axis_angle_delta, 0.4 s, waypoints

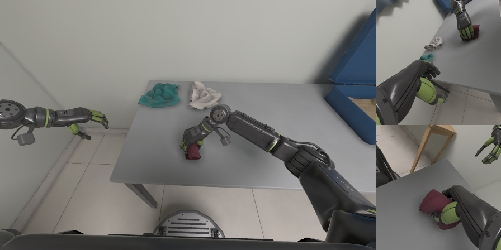R 411 -9 783, -1 1 -100, -26 97 1, 21, tips 15 29 125, 21 65 125, 4 65 125, -13 60 122, -28 62 109. L 419 373 899, 12 -16 -98, -63 75 -20, 60, tips 15 -10 125, 21 -84 126, 4 -84 125, -12 -85 121, -28 -87 109. Base. Head 1 50. Camera 99 4 1332, 64 2 -77, 3 -100 0

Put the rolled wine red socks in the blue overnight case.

right position: 0.0 -0.5 8.5; rotation: 0.01 0.02 -1.00 5.2; gripper: 1.9; thumb: 0.0 0.1 0.0; index: 0.0 -0.1 0.0; middle: 0.0 -0.1 0.0; ring: 0.0 -0.1 -0.1; little: 0.0 0.0 0.0
left position: 0.0 0.0 0.0; gripper: 6.0; thumb: 0.0 0.1 0.0; index: 0.0 0.0 0.0; middle: 0.0 0.0 0.0; ring: 0.0 0.0 0.0; little: 0.0 0.0 0.0
base: 0.0 0.0 0.0
